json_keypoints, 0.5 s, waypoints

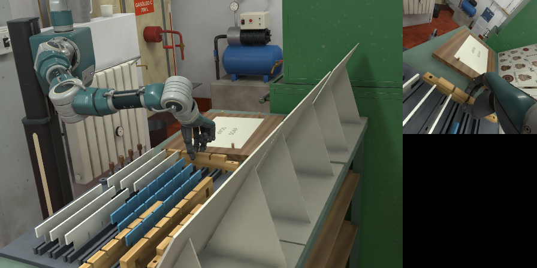R 552 -451 64, -1 0 -100, 35 94 0, 21, tips 15 29 125, 24 65 125, 6 65 125, -10 40 66, -22 39 59. Base. Camera 723 -1660 551, -12 93 -34, 99 10 -7
{"arm": {"points": [553.7, -451.4, 183.5, 545.1, -470.5, 63.5, 559.5, -431.5, 63.5], "thumb": [15.2, 28.5, 124.7], "index": [23.7, 64.8, 125.1], "middle": [6.2, 65.3, 124.9], "ring": [-10.0, 40.2, 65.8], "little": [-21.6, 39.4, 59.2]}, "base": [0.0, 0.0, 0.000]}

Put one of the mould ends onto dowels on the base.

{"arm": {"points": [553.0, -452.6, 182.0, 546.7, -465.9, 61.9, 557.4, -436.7, 62.1], "thumb": [15.2, 34.7, 124.1], "index": [23.7, 60.8, 125.1], "middle": [6.2, 61.3, 124.9], "ring": [-10.4, 40.0, 65.8], "little": [-20.8, 39.5, 59.1]}, "base": [0.1, -0.2, 0.000]}
